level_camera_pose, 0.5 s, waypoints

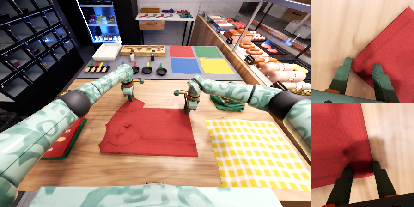R 195 537 373, -1 100 0, 3 0 100, 34. L -163 537 475, 0 100 1, -2 1 -100, 34. Base. Head 0 52. Camera 1351, 0 78 62, 100 0 0
R549634343499600500503500600034 L459634369500600501498501400034 B500500500 E500500

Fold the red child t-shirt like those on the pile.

R549635342499600500502500600011 L459635367500600500499500400012 E501500
